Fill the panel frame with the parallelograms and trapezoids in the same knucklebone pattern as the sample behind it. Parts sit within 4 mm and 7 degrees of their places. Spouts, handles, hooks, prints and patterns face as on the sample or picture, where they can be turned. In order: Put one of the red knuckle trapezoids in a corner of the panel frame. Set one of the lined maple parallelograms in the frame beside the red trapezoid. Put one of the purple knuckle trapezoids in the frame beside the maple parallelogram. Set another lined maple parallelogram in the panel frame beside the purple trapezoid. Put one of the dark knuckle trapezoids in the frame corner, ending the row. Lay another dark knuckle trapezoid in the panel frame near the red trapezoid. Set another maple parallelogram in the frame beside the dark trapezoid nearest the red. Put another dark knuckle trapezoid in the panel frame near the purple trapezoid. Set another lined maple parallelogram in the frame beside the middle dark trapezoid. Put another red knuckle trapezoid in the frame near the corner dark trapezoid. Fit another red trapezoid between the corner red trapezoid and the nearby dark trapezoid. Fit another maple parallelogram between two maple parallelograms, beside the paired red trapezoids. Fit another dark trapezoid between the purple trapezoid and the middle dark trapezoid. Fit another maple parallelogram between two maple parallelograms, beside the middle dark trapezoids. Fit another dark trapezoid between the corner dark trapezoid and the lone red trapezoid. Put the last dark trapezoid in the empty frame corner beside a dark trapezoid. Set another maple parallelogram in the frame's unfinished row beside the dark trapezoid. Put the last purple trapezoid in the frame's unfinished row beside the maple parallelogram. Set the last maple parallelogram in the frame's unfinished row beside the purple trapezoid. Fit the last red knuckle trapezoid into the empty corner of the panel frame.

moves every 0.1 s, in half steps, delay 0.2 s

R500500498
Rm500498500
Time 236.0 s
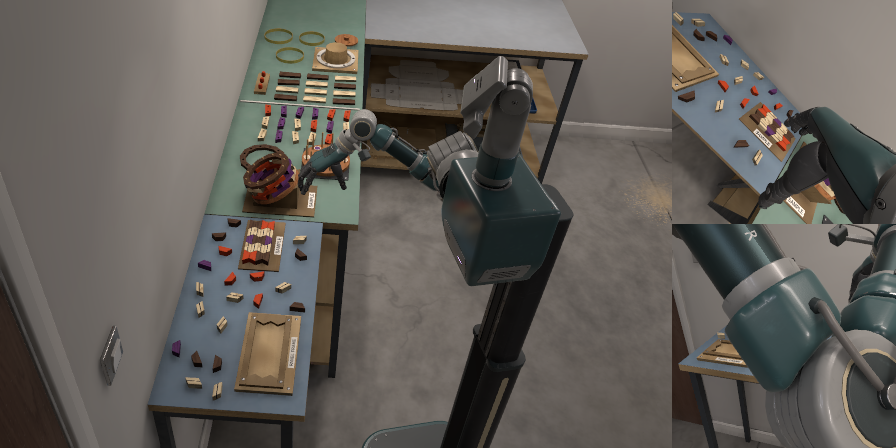C542 R508796616501600499402500479096t515488623i521606624m504606625r487607622l472604602e601781603

Ri498500500m500481499r500489501l500498501
Ri496500500m500456485r500458494l502476507
Ri495500500m502444462r502436467l506446496
Rm502458456r503448447l507438468
Ri498500500m502482468r502476456l504462454
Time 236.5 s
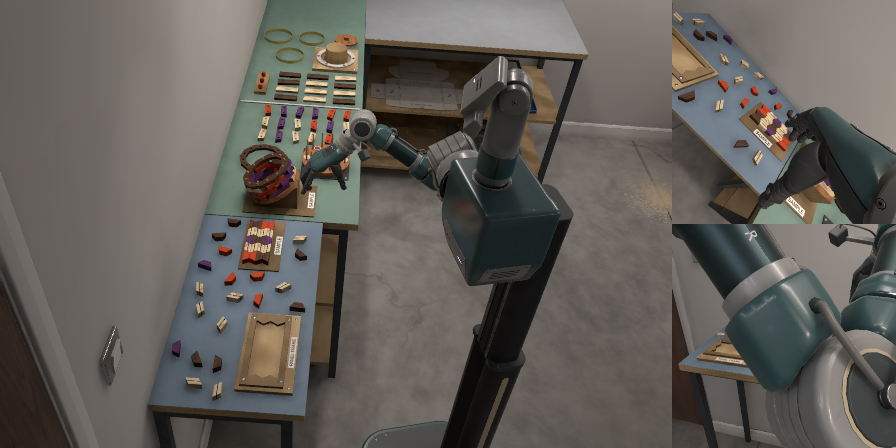C542 R507796616501600499402500479086t515488623i518605624m504573618r487578620l473590608e601781603

Rm501496486l502488462
Rm500499494l500500484
Ri500499500m500500496r500501495l501500494
R504506492t500506501i499494501m500500497
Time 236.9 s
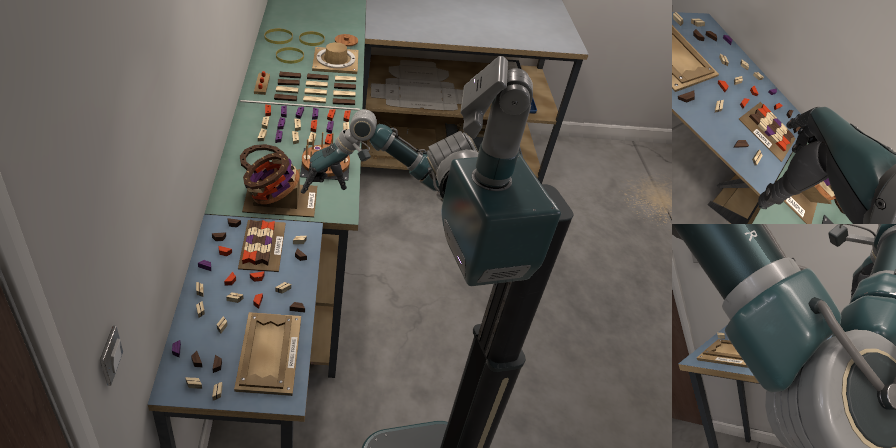C542 R507796616501600499402500479072t515488623i516605624m506544579r490540571l478539565e601781603

R508518484t500511501i499489501
R514532472t500512501i500485501
R518544464502500500500t500513500i500486500
R518544464t500513500i500487500
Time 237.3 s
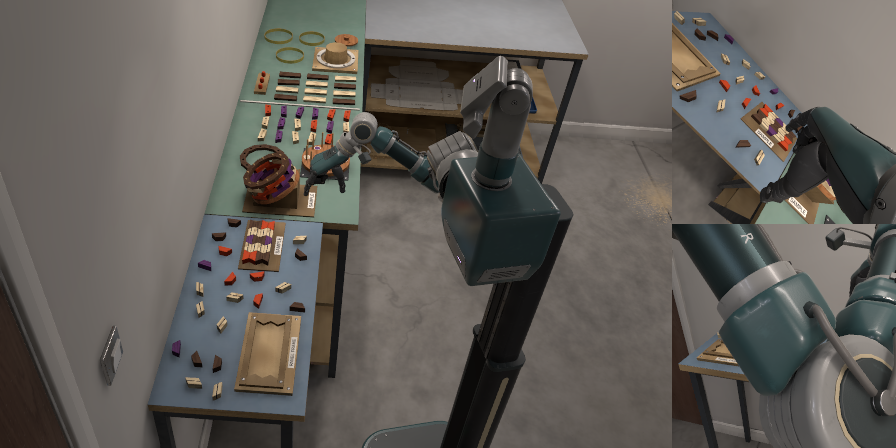C542 R508798615500600499402500479059t515496624i515596625m506544575r490540566l479539559e602782602

R516538470t500513500i500488500
R510524480t500513500i500487500
R506512490t500512500i500489500
Rt500510500i500495500
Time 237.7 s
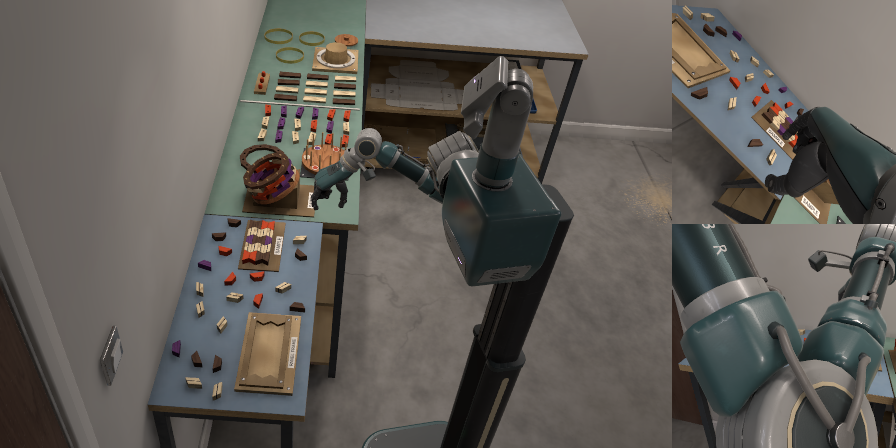C542 R512806609500600500402500479036t515511624i515579625m506544575r490540566l479539559e607785595

Rt500498500i500499500
Rt500507499i501488498m500500498r500500498l500501499
Rt500501500i500498500m500500499r500500499l500500501
Rt500508499i500494499l500501500
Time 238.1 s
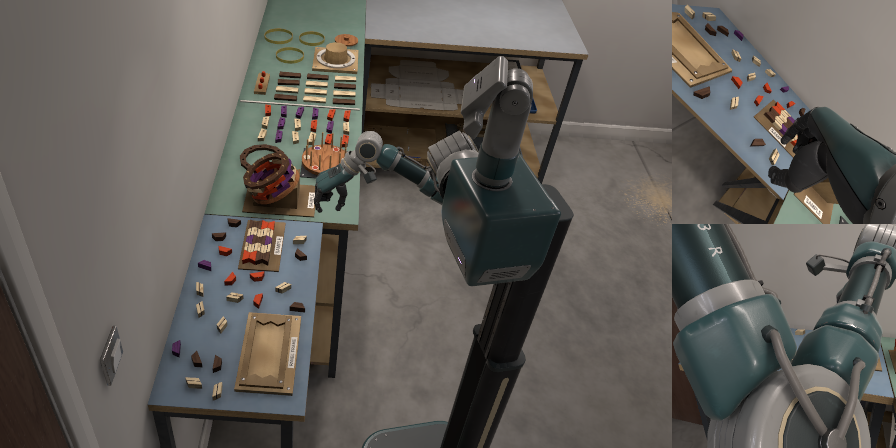C542 R512807608500600500402500479023t515521624i515572625m506544575r490540566l479539559e608785593

R500498496t501518496i502486496m500500498r500500498l500500498
Rt500500501i500503500m500500501r500500501l501500500
Rt500495501l500500501
R500500496
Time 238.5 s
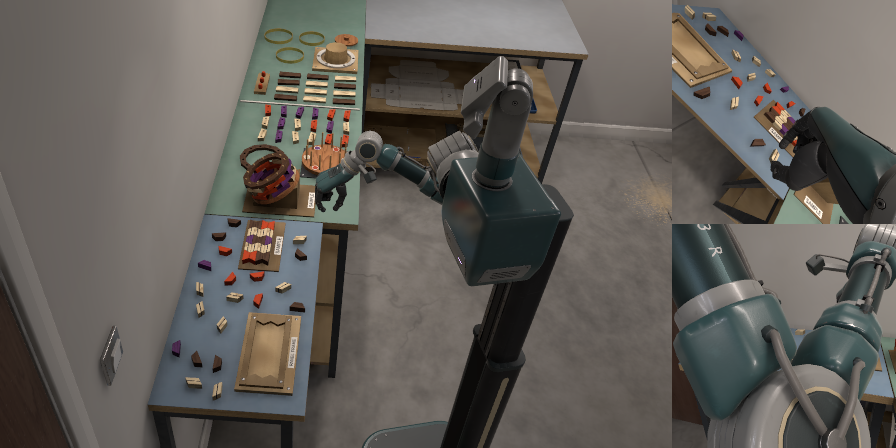C542 R512807608500600500402500479004t516532622i517559623m506544572r490540564l479539558e608785593

Ri499504501
hold
R500500498
R500510498e498512498
R500524498e498528498
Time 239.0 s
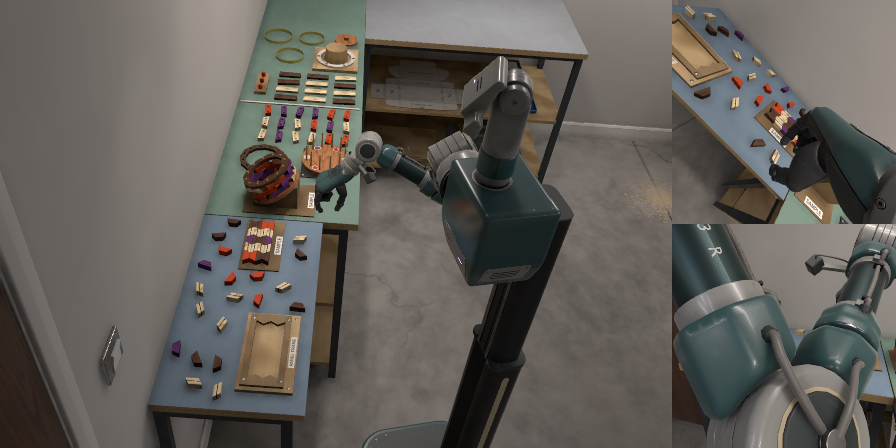C542 R512807608500600500402500479019t515523624i515570625m506544574r490540566l478539560e608785593

R500542498e500540498
R500554498e502544498
R500554498e502544498
R500546498e500544500
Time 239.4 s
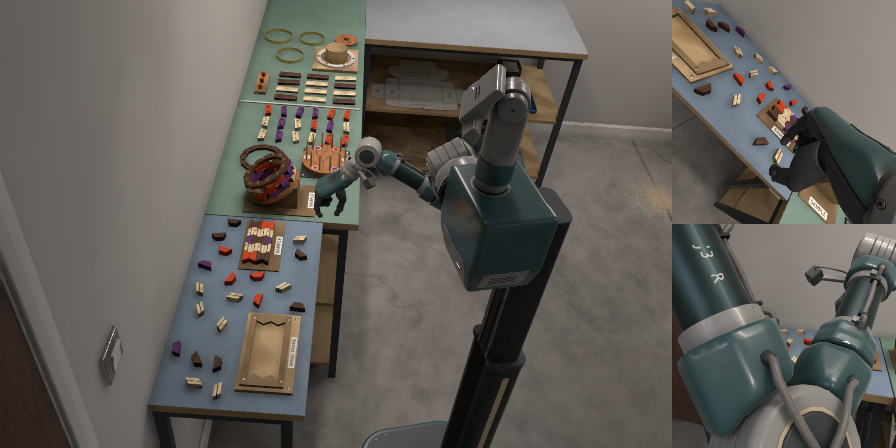C542 R512813608500600500402500479019t515523624i515570625m506544574r490540566l478539560e608790593

R500540498e500542502
R500538498e500542502
R500538498e500542502
R500536498e500542502
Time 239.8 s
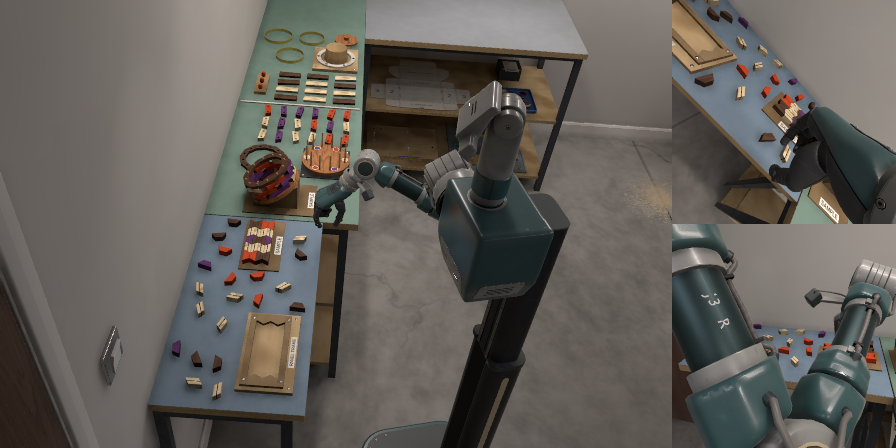C542 R512823608500600500402500479019t515523624i515570625m506544574r490540566l478539560e608799592

R500528498e498540506
Re498524506
R500502498
hold
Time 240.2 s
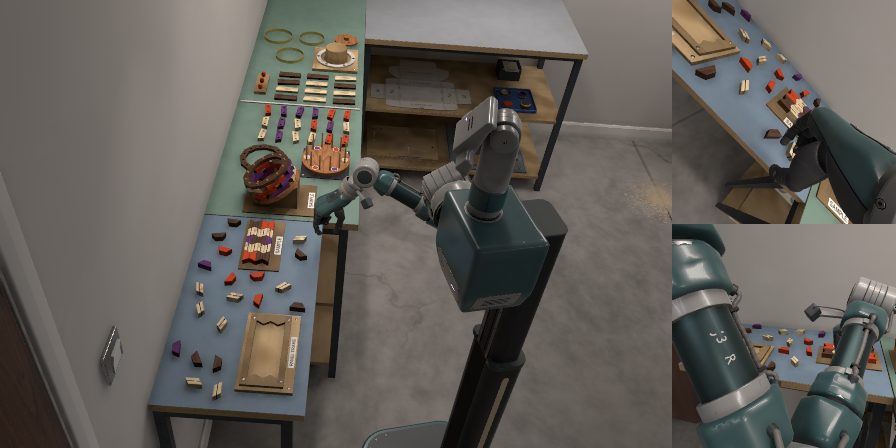C542 R512829608500600500402500479019t515523624i515570625m506544574r490540566l478539560e608807593

hold
hold
B501499500
B505492500
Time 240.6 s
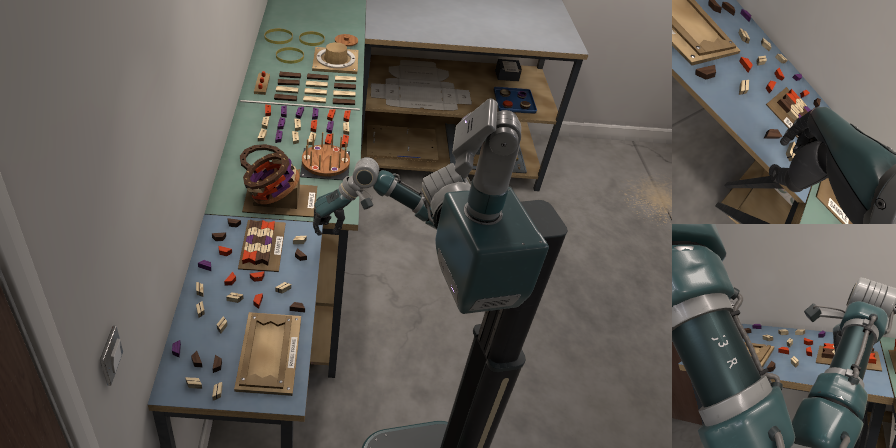C542 R512829608500600500402500479019t515523624i515570625m506544574r490540566l478539560e608808593

B511481500
B518469500
R494504504500500500500 B522463500
B522463500
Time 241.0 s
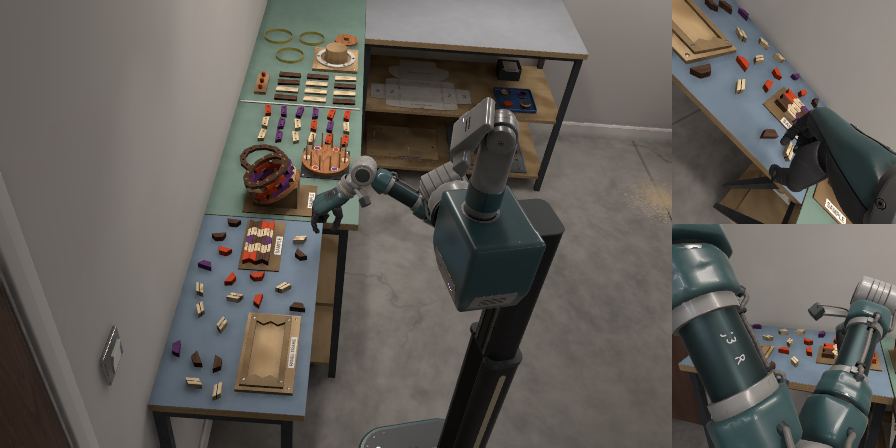C542 R509829611500600500402500479019t515523624i515570625m506544574r490540566l478539560e606808596

B517472501
B509485500
hold
hold
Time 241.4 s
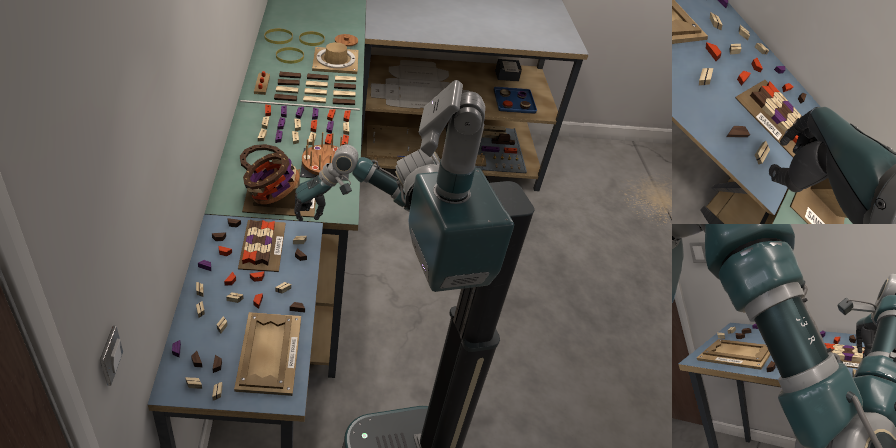C542 R497830624500600500402500479019t515523624i515570625m506544574r490540566l478539560e595808608

hold
hold
hold
hold
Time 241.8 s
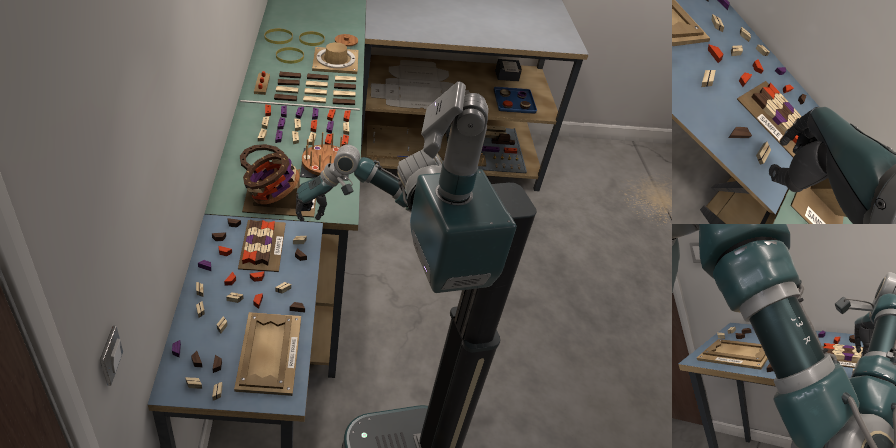C542 R499829622500600500402500479019t515523624i515570625m506544574r490540566l478539560e594808608

hold
hold
hold
hold
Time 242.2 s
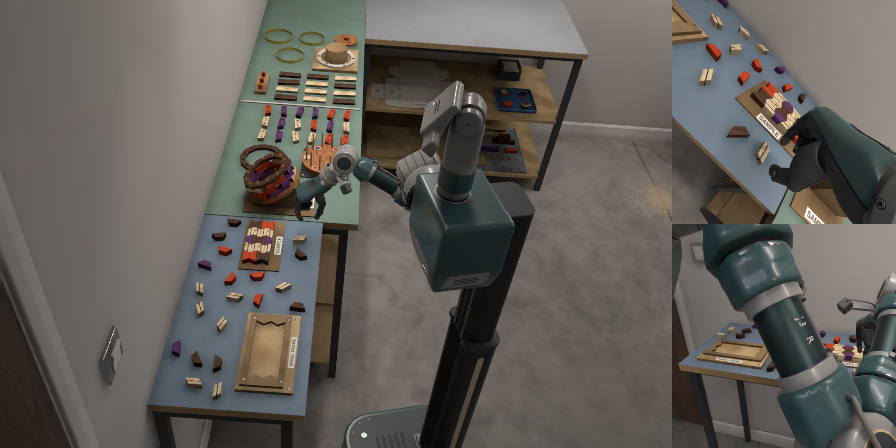C542 R498829623500600500402500479019t515523624i515570625m506544574r490540566l478539560e594808608

R496500494500508500500
R490500488500518500500
R478500470500534500500
R464502456500546502500
R452510440500558502500
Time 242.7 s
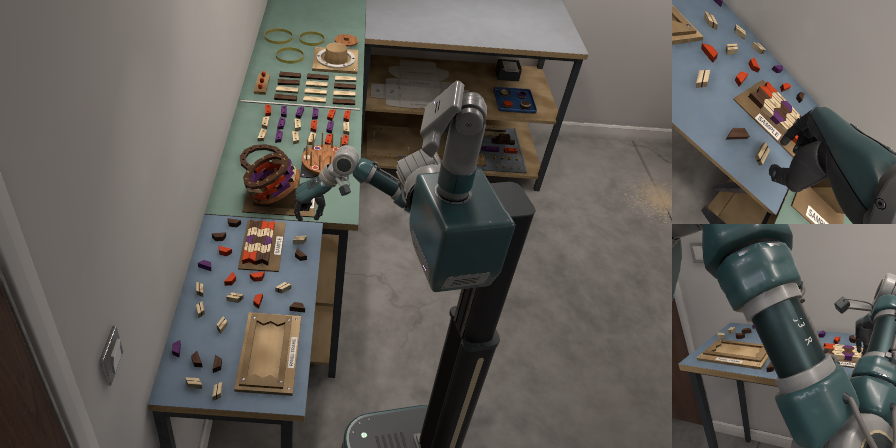C542 R497830622500600500401500485019t515523624i515570625m506544574r490540566l478539560e594809607

R444520432502564502500e444548426
R440530428502568502500e446536442
R440534430502570502500e446522466
R442538432502570502500e436516480
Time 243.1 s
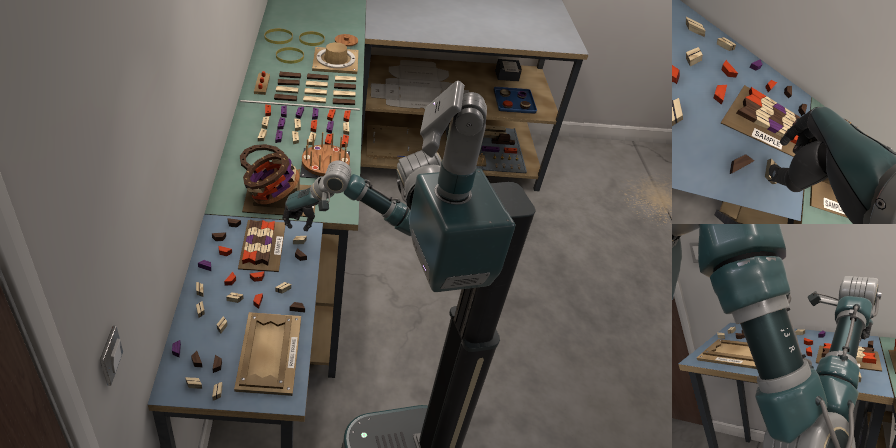C542 R490831613499600499401499516019t515523624i515570625m506544574r490540566l478539560e586817595

R442538432502568502500e422514480
R442534432502568502500e408512479
R442528432502568502500e398510465
R448524438502566502500e398506457
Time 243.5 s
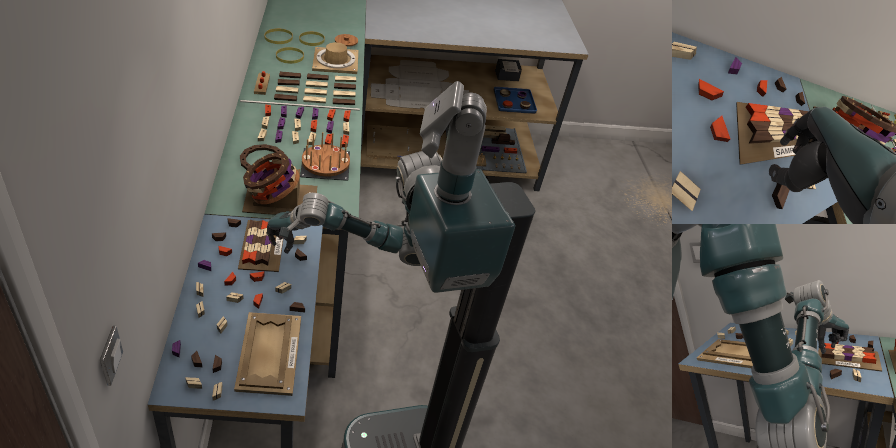C542 R478838599499600501420498559019t515523624i515570625m506544574r490540566l478539560e573821588

R454520444500560502500e408502445
R468514458502548502500e430498448
R480510470500536500500
R494504486500520500500
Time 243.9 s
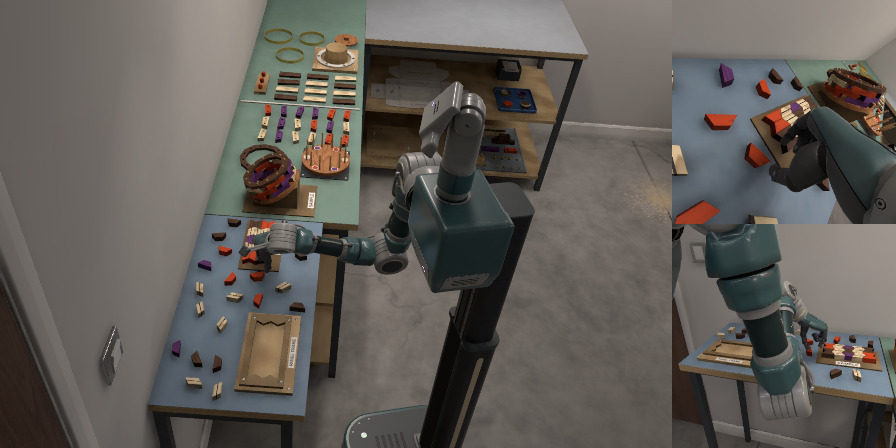C542 R465844585499600503459497591019t515523624i515570625m506544574r490540566l478539560e554823580

hold
R502500500
hold
hold
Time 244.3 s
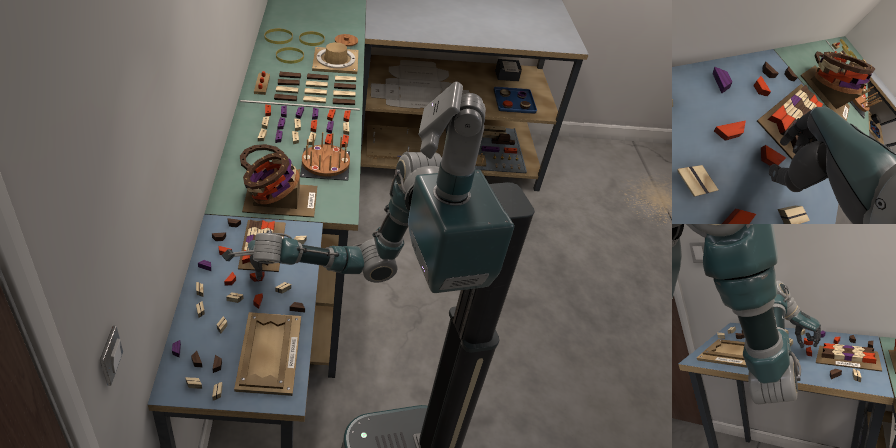C542 R462846581499600504475496597019t515523624i515570625m506544574r490540566l478539560e548822574

hold
hold
R506500500
hold
hold
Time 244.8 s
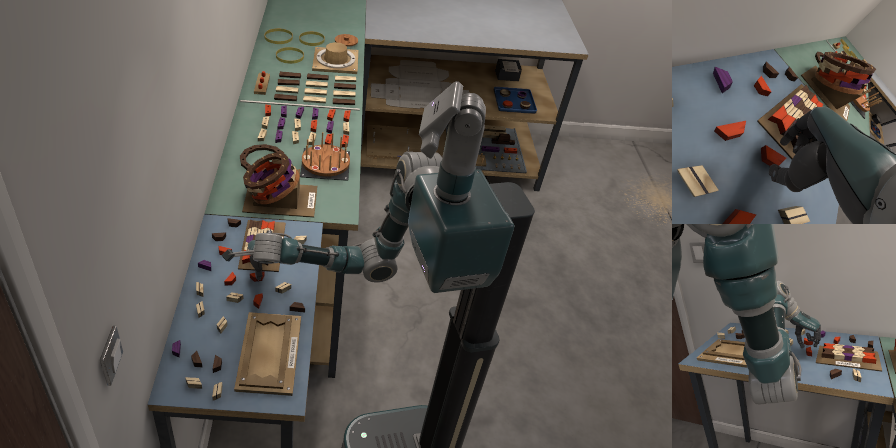C542 R462846581499600503474496597019t515523624i515570625m506544574r490540566l478539560e547822574

hold
R500510498t500503500i500498500
R498522500t500505500i500495500
R500524500
R502514498t500504500i500495500
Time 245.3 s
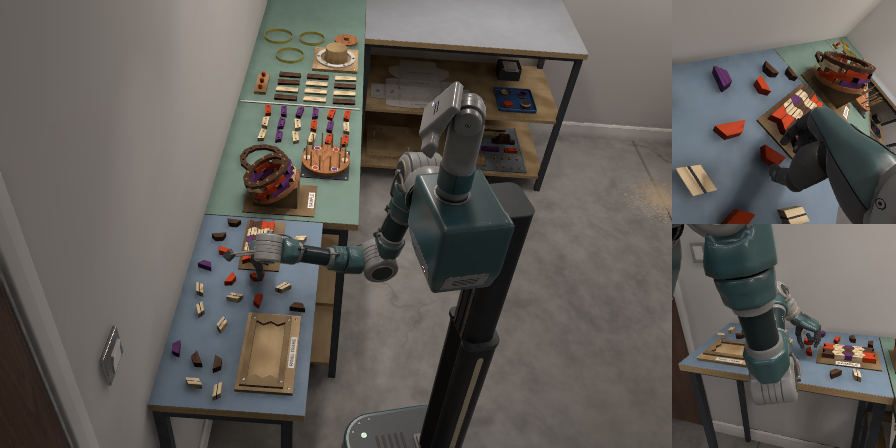C542 R463847582499600503474496597018t515523624i515570625m506544574r490540566l478539560e548822574

R502504498500500500500t500504500i500495500
R502500498t500504500i500495500
Rt499504500i500495500
R502496498t500499500i500498500
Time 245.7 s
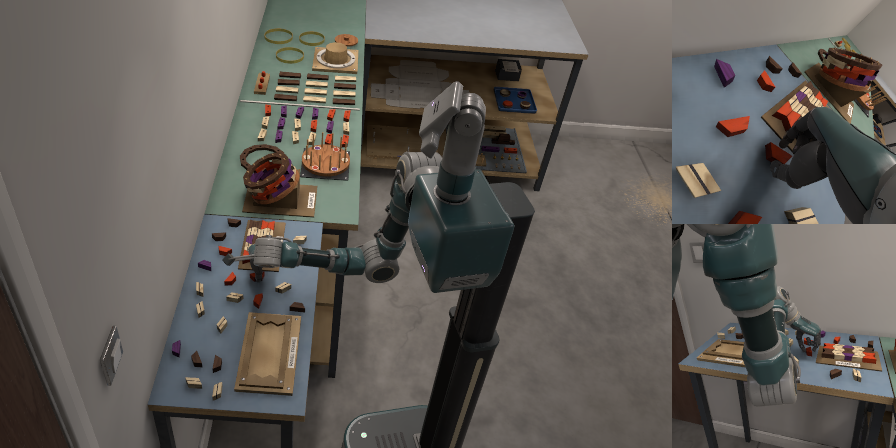C542 R462850582499600503474497597010t515529624i515564625m506544574r490540566l478539560e549823573

R502486498t500503499i501495499m500500499r500500499l501500499
R502472498500498500500t501508497i502491497m500500497r500500497l501500498
R502458490500494500500t501512496i502489496l501500497
R504450478500486500500t501511497m500500497r500500497
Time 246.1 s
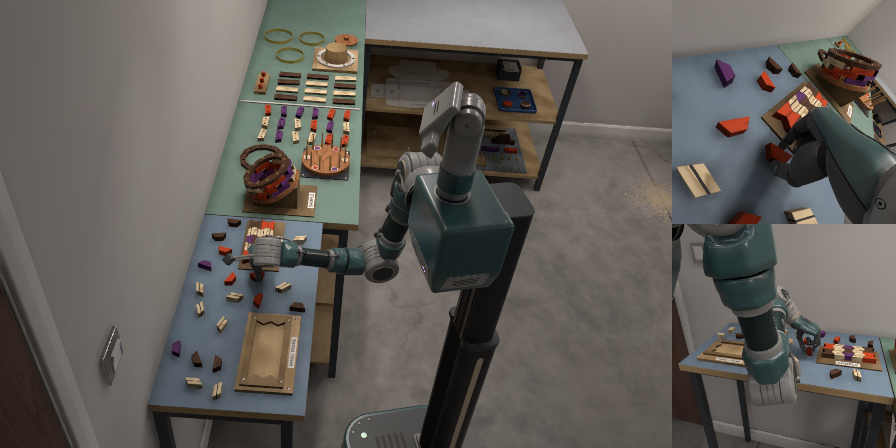C542 R462849582499600503474497597008t515530624i515561626m506544574r490540566l478539560e548823573

R506452454502476500500t501512497m500500497r500500497l501500497
R506460432502466500500i501490497m500500497r500500497e500500504
R507474406502458500500m500500497r500500497l500500498e504500496
R507484388502454502500m500500497r500500497l500500498e508502488
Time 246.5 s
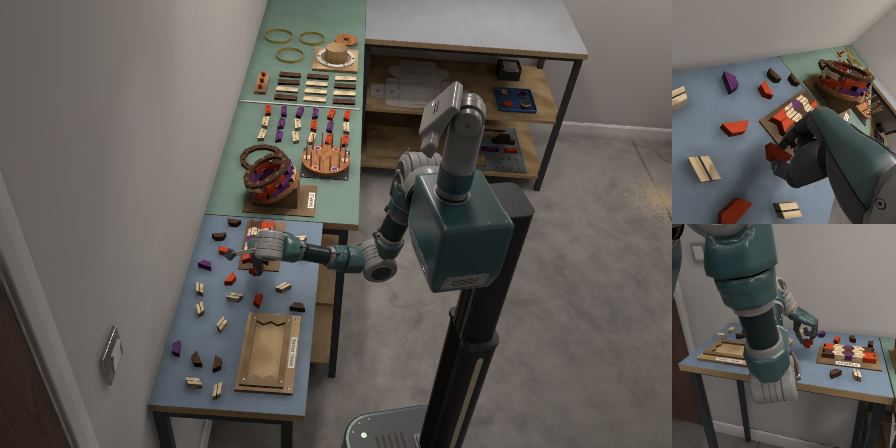C542 R463841577499600504466496594006t515531624i516560625m506544570r490540562l479540556e547822573

R509494378502452502500e508504482
R511498376502450502500m500500497r500501497l500501498
R509500378502450502500
R509500378500450502500m500500497l500501498
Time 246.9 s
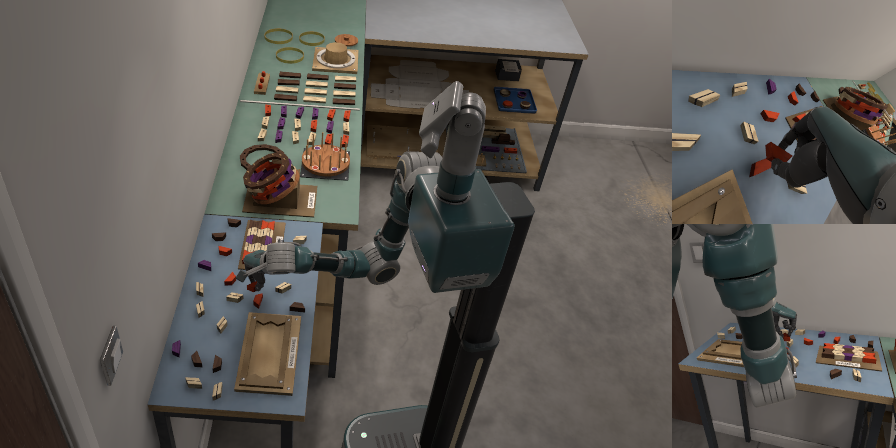C542 R464837557497600505439494579006t515532624i515561625m507544567r490540559l479540554e548823571

R509500378500452502500
R509500378500452502500m500501498r500501499l500501499e488496480
R509502380500452502500e484496482
R509506382500450504500e472494494
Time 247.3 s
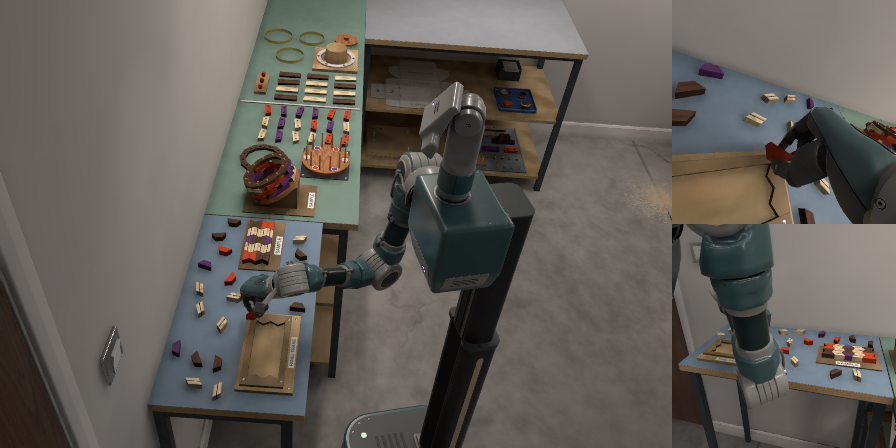C542 R465837532494600505416493553006t515532624i515561625m507544564r490541557l478541552e548823566

R509510392500452504500r499502499e456490512
R507514410500458502500e446484524
R504514436498466502500e456486520
R502512456498474500500e468488518
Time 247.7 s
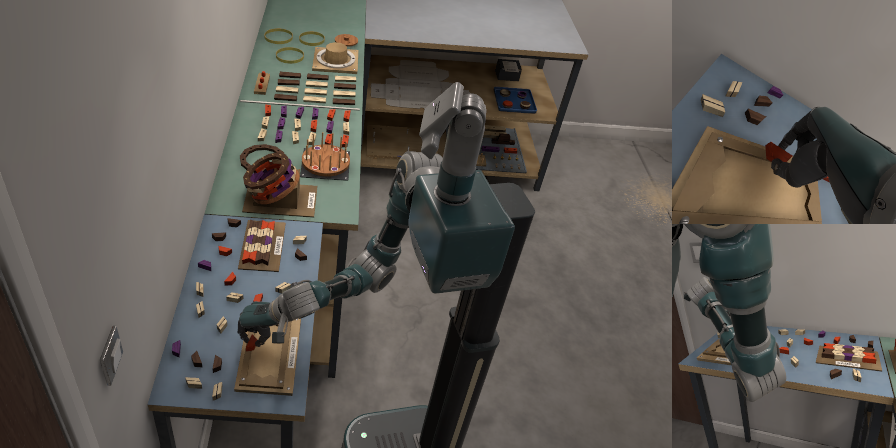C542 R467838509491600503403490522006t515532624i515561625m507545563r490542556l478542551e543822565

R502506478e480494512
hold
hold
hold
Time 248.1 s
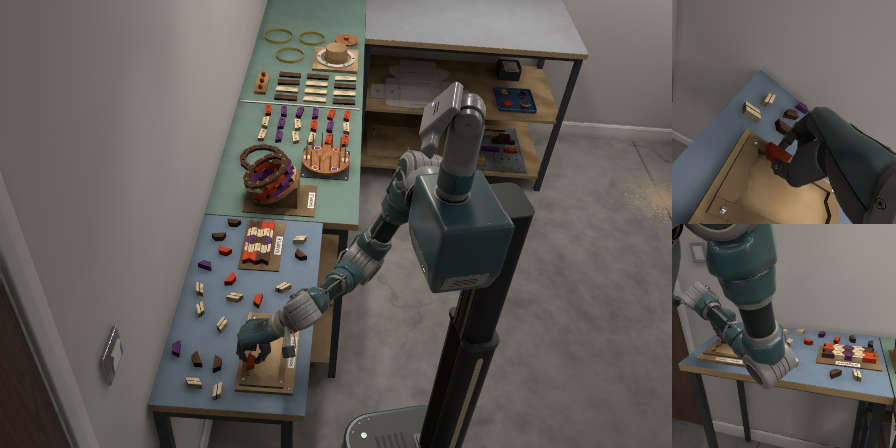C542 R467841499490599501401490504006t515532624i515561625m507545563r490543556l478542551e536819568

hold
R504502500500500502500
R506504500
R508508500
R506508498
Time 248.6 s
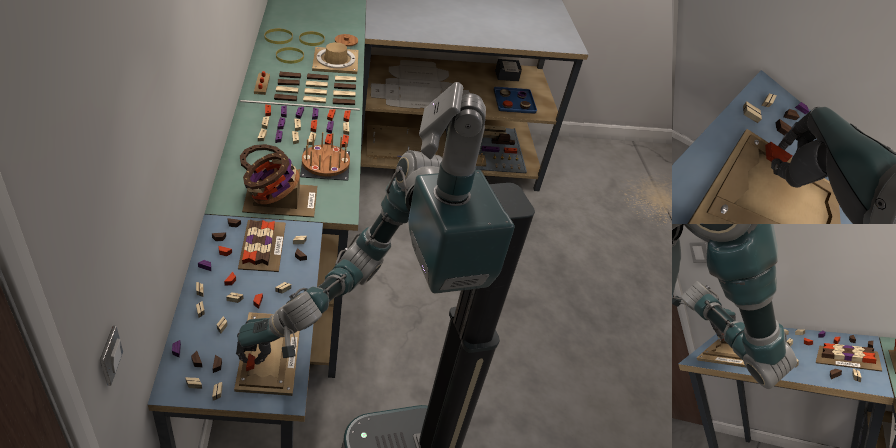C542 R467841499490599500401490504006t515532624i515561625m507545563r490543556l478542551e536819568

R504514498
R502518498
R500520498
R500516498
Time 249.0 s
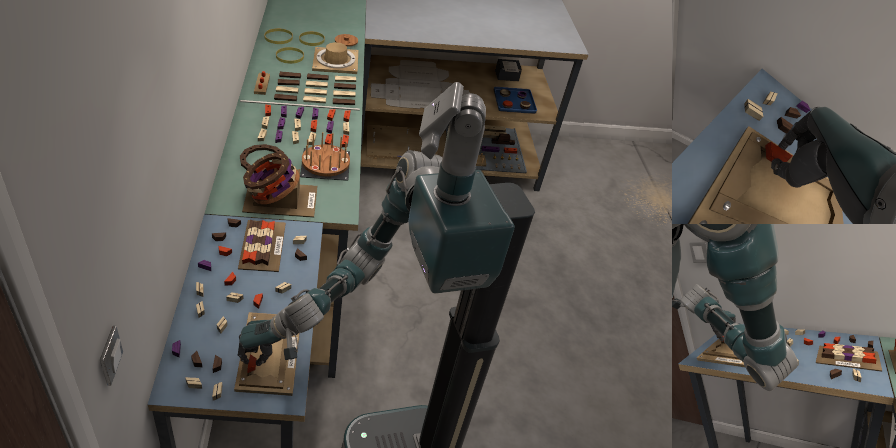C542 R468843499489599500401489504006t515532624i515561625m507545563r490543556l478542551e537820569

R500510498
hold
hold
hold
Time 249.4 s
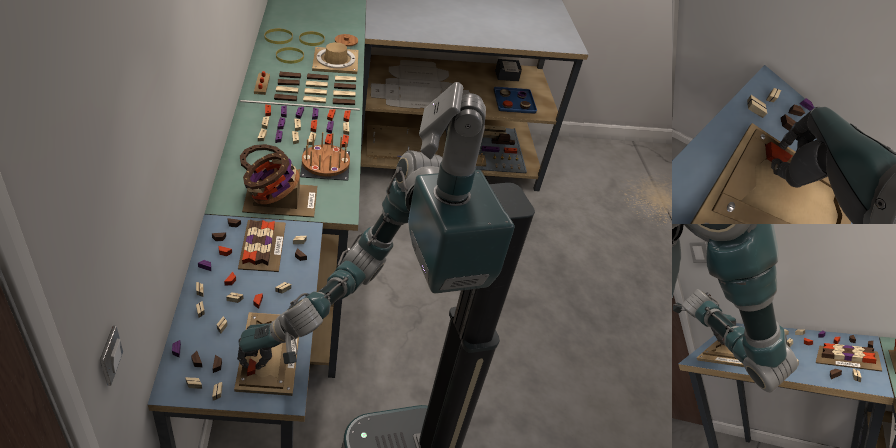C542 R468846499489599501401489504006t515532624i515561625m507545563r490543556l478542551e538820569

R502502496502502500500t501505499i501494499
R502506496t501500500i500499500
Rt500499500i500501500
R502500498500500502500t500499500i500502500
R502492498t500498500i500502500
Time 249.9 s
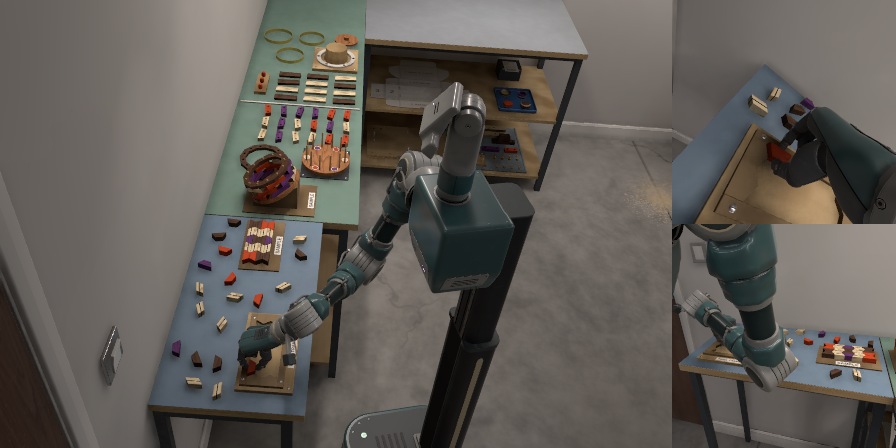C542 R468847498490599501401489505007t516531624i515561626m507545563r490543556l478542551e537820568

R500484500t500497500i500503500
R494474508500498500500t500493500i500507500m500499504r500498504l501498502
R486468522t500495500r500499503l501497503e472488524
R472466546500496498500m500499508r500498507l500499504e466482546
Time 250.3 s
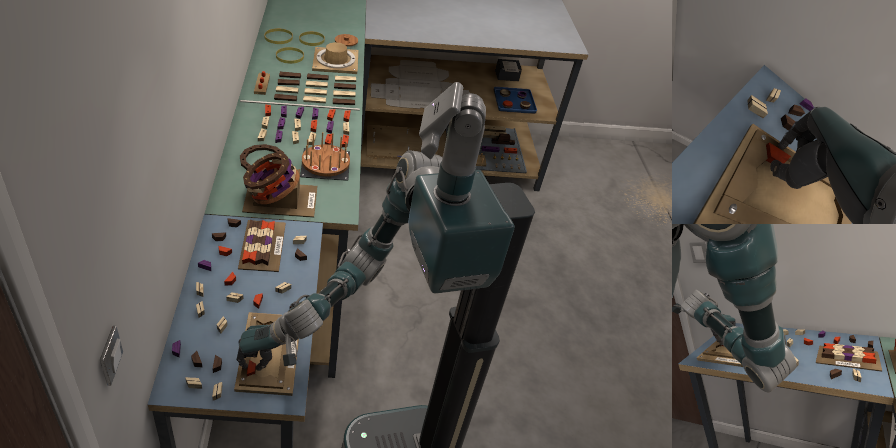C542 R467846498489599501401489505011t515529624i515564626m507545563r490543556l478542551e537820568

R458472568500494498500m500499507r500500504l500499503e468480560
R448482584500492496500m500500506r500500504
R443492592500492496500m500500502r500500502l501500502
R439496594500492498500m500500502r500500502l501500502
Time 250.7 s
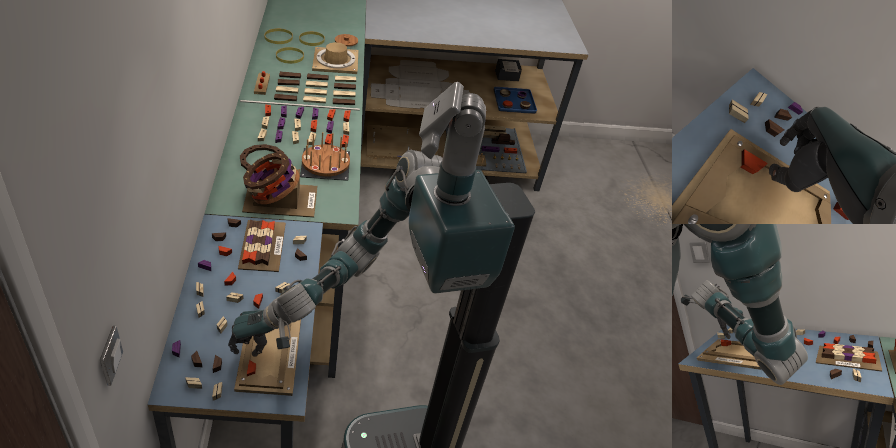C542 R462840507490599501401490502018t515524624i515570626m507543570r490541562l478539555e532817576

R439498596500494498500r500500502
R439498596500494498500l500500502e484468572
R439498596500492498500r500499501
R439502596500492498500r500499501l500500502
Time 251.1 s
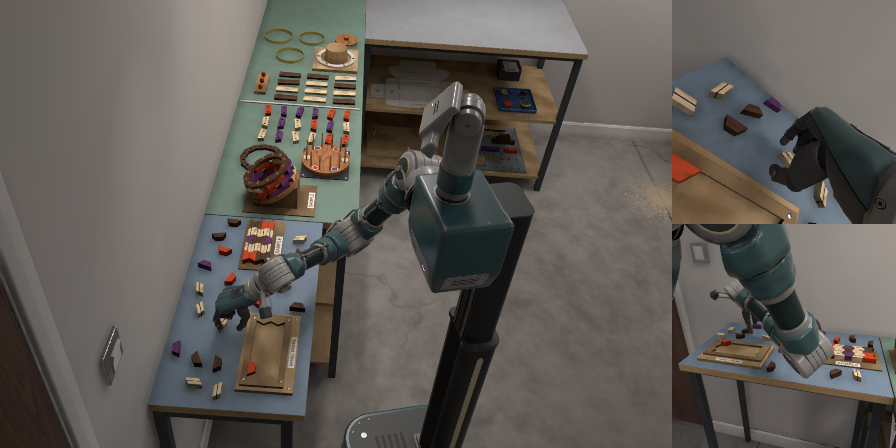C542 R450839526492600501400492497018t515524624i515570626m507543574r490541564l479539557e529813590

R439506596498492498500
R441514594500492498500
R443522592500492498500
R448524582500494498500
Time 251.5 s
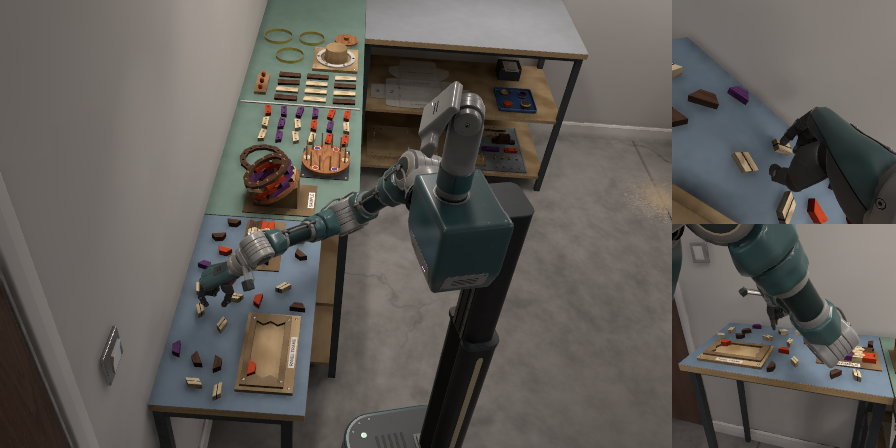C542 R437840545494600500401494491018t515523624i515570626m507543574r490540566l478539559e526806602

R454520572500494498500
R468514552
R480510534500496500500
R494504514
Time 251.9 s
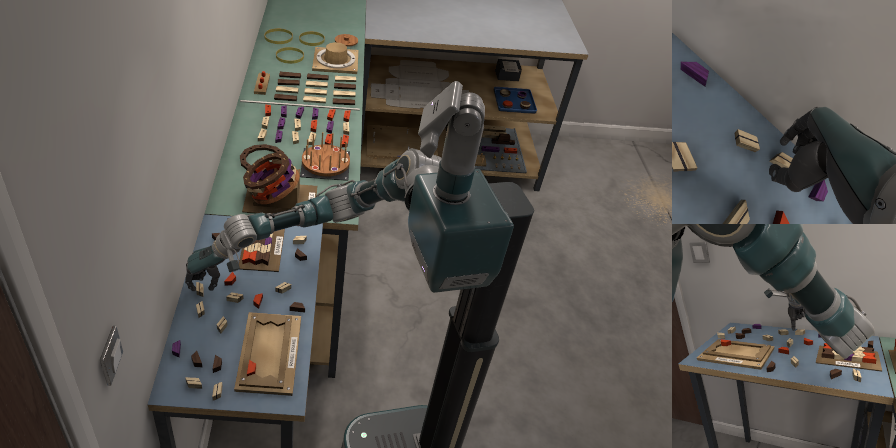C542 R426845562496600499401496486018t515523624i515570626m507543574r490540566l478539560e523800608

R500500504
hold
hold
R504514498502500500500t500502500i500496499
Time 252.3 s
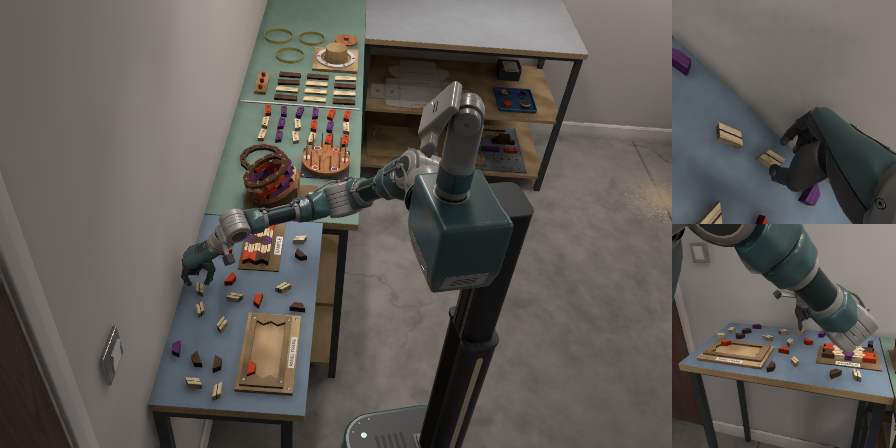C542 R423846567496600499401496484018t515523624i515570626m507543574r490540566l478539560e522799610

R504526498t500504500i500493499
R506528498t500504500
R504514498t500504500i500496500
Rt500504500i500497500
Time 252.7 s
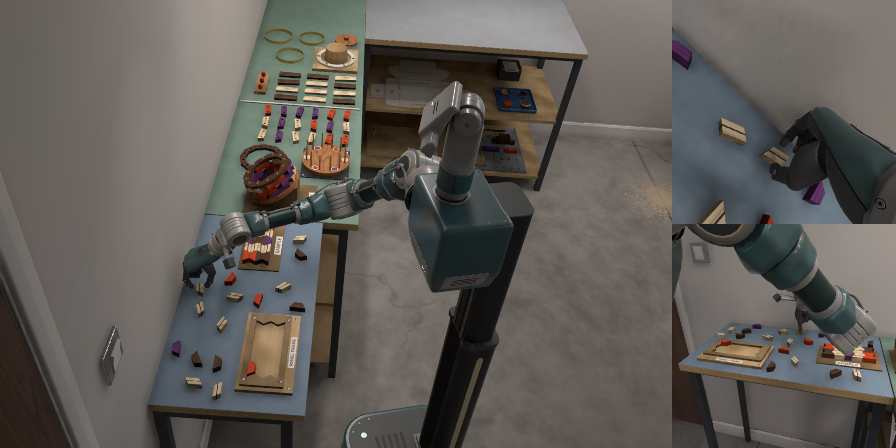C542 R423849567497600500401497484015t515525624i516567625m507543574r490540566l478539560e523800609

R502500498i500497500
Rt499504500i500496500
R502496498t499504500i500496500
R502484498t500502499i500498499
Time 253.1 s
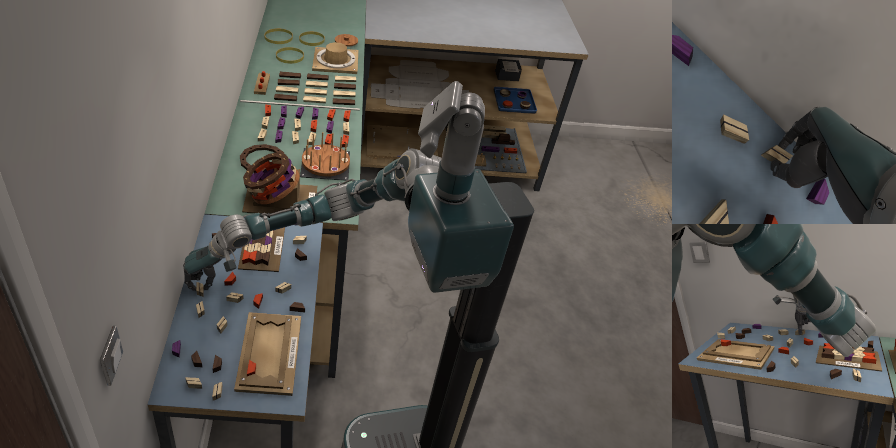C542 R423851567497600500401497484008t516530624i516562625m507543574r490540566l478539560e523800608

R502472498t501506498i501494498m500500498r500500498l501500498
R506458492500502500500t502511496i502490496m500500497r500500497
R514450484l501501497
R526450468500504500500t501510497i501490497m500500497r500500497l501500497
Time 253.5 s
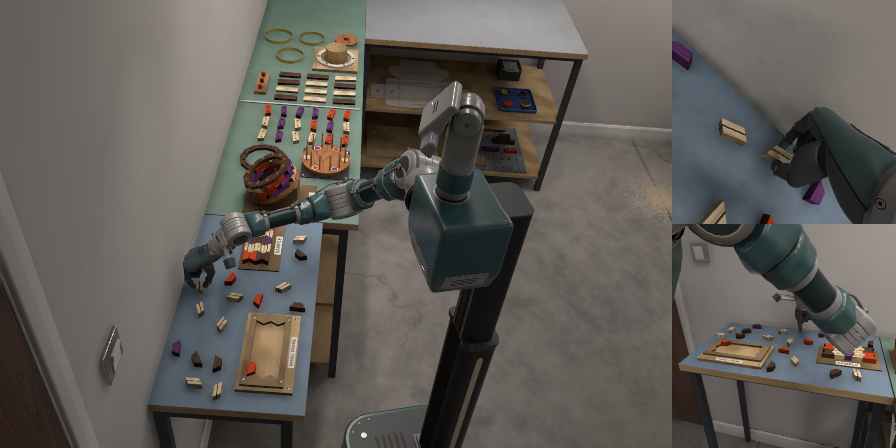C542 R423848567497600500401497485006t515531624i516561625m507543573r490540565l479539559e523800609

R538458450500506502500m500500497r500500497l501500497
R552474430500506502500m500500497l500500498e510516488
R562488416500506502500m500500497r500500497l500500498e514524478
R569498410500506502500e518530468
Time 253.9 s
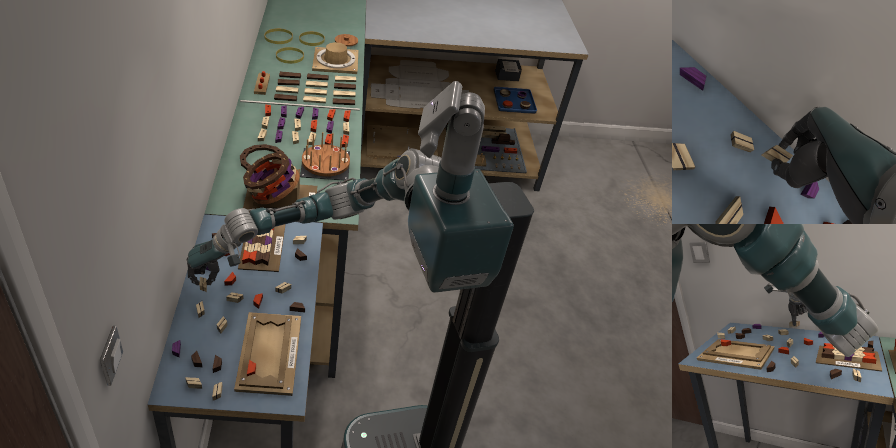C542 R429839559496600500401496488006t515532624i516561625m507543569r490540561l479539555e524800609

R569500410500508502500m500500497r500501497l500501498e518534460
R569500412500508502500
R569500410500506502500m500500497r500501498l500501498
R569500410500506502500
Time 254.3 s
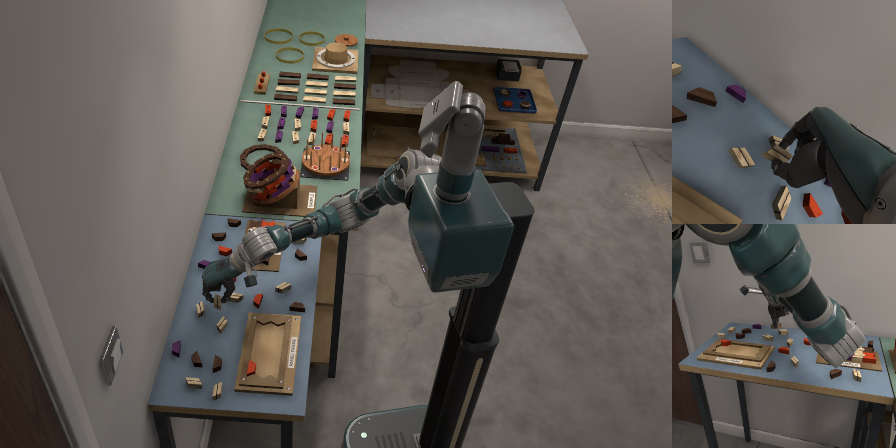C542 R442838542494600500400494493006t515532624i516561625m507544566r490541558l479540553e527805603

R569502410500508502500
R567504412500508504500m500501499r500501499l500501499
R564506414500506504500
R558512422500506502500e516520446
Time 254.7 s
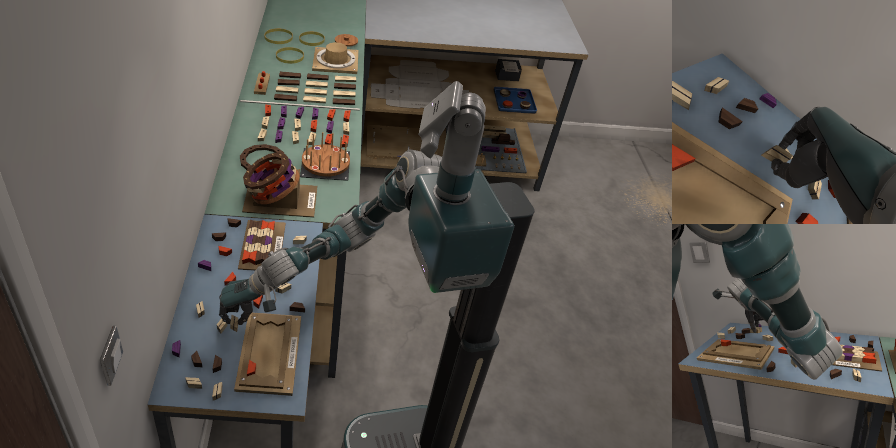C542 R453838527492600500400492497006t515532624i516561625m507544564r490541557l478540552e531812592

R550514434500506502500r499501499e514516452
R538516452e512512464
R528512468500504500500e510510474
R514506484
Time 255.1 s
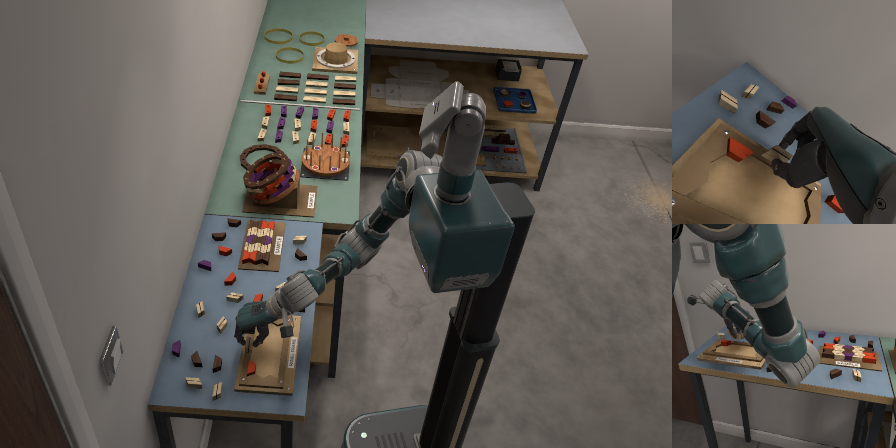C542 R466840510490599500401490502006t515532624i516561625m507544563r490542556l478541551e534817581

hold
R502500498
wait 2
R504504498502500504500
R504510498504500504500
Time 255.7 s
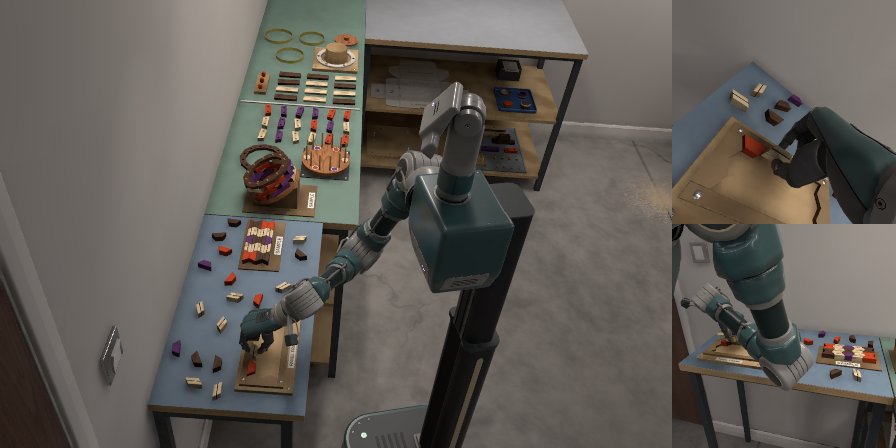C542 R468841507490600500401490504006t515532624i516561625m507544563r490543556l478541551e536818578

R504516500504500504500
R502518498
R502518498
R500514496
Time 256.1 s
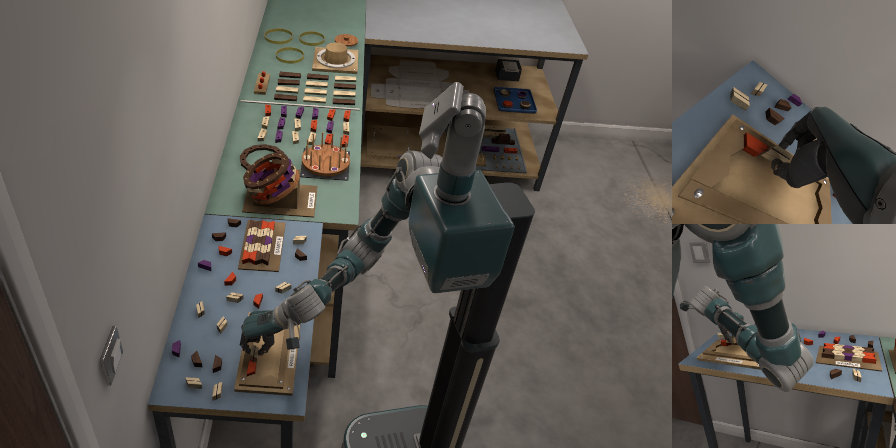C542 R468843507488599502401488503006t515532624i516561625m507544563r490543556l478541551e537819578

hold
R500502498
hold
hold
